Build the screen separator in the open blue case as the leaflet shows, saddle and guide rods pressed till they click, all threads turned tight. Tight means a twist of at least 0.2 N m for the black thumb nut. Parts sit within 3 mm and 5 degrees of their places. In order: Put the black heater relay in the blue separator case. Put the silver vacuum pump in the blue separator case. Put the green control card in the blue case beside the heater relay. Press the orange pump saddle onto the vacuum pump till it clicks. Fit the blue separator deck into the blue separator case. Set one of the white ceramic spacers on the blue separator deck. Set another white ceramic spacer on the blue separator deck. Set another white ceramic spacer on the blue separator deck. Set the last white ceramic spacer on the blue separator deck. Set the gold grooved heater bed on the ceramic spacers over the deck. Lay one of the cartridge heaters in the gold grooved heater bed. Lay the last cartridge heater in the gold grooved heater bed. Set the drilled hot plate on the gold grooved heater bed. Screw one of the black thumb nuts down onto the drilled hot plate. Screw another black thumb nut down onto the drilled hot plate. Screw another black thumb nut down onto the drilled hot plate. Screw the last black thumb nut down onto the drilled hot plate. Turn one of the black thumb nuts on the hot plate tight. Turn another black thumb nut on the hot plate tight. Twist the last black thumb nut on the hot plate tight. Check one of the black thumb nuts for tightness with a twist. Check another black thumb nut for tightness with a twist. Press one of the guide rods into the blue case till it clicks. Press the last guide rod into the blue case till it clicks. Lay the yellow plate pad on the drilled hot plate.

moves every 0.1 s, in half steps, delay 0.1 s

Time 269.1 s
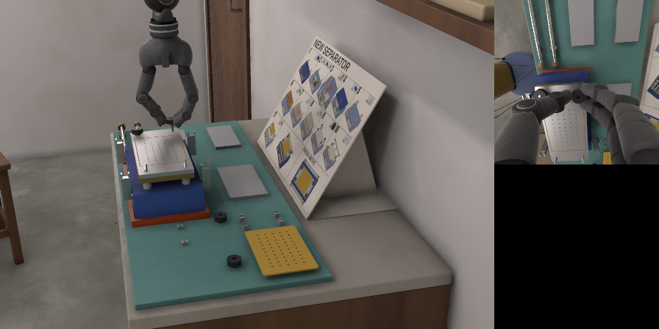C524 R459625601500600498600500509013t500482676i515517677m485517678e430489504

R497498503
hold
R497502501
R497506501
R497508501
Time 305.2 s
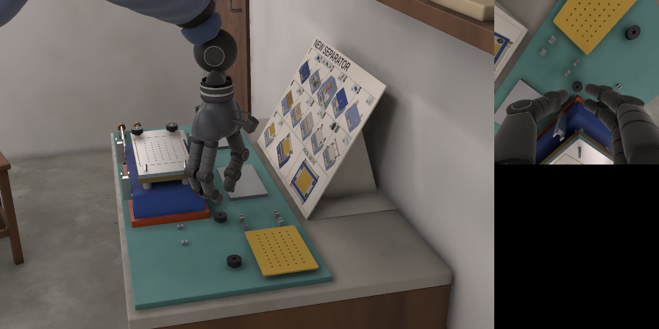C524 R488641541500600500437500422027t500474676i515524678m485524678e445514448

R497532501
R497512501
R497502501
hold
hold
R499506502
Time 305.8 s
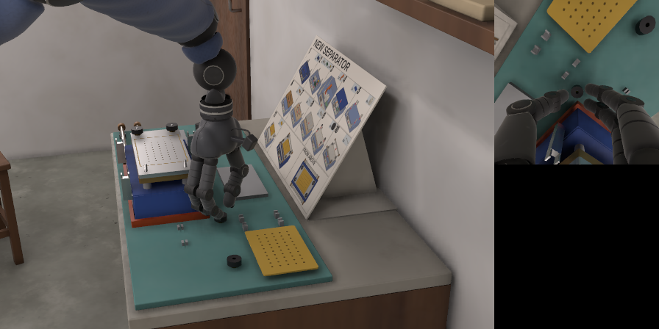C524 R488648541500600500437500422027t500474676i515524678m485524678e448520448

R499518502
R499522502
R499518502
R497508503
hold
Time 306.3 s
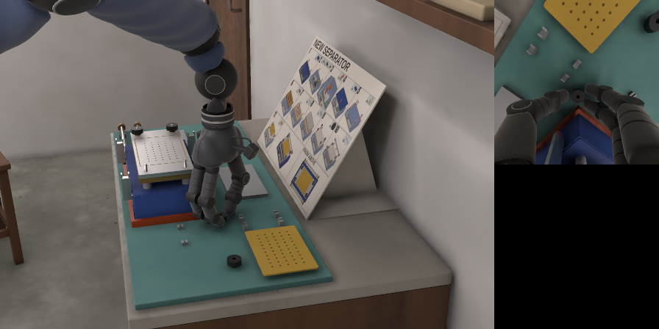C524 R488653542500600500437500422027t500474676i515524678m485524678e450522449

hold
R497498501t500503500i500497500m500496500
Rt500504500i500496500m500495500
hold
Rt500504500i500496500m500495500
Rt500504500i500496500m500495500
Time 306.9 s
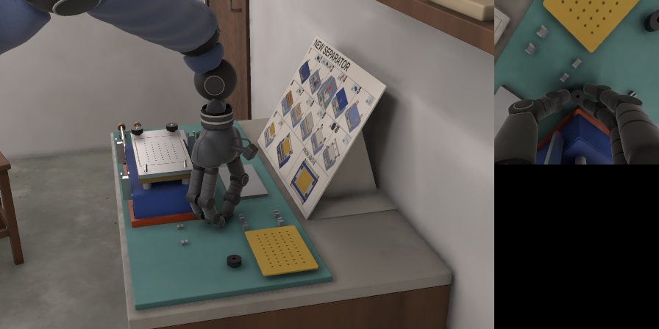C524 R488653542500600500437500422021t500478676i515521678m485521678e450522449

Rt500504500i500496500m500495500
Rt500499500i500501500m500494499
Ri500501500m500494500
Rt500503499i500498499m500498499
Rt500508498i500494499m500496499
